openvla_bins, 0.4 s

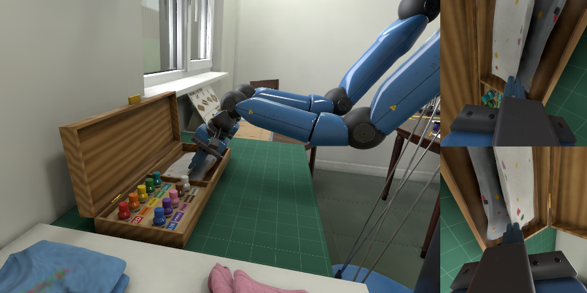R -36 -2 1019, -53 76 37, -82 -57 0, 2. L -78 58 842, -52 77 38, 83 56 -1, 2. Base. Camera 391, 4 -94 -33

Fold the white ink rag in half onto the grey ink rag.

141 139 129 128 128 128 0 141 139 129 128 128 128 2 128 128 128
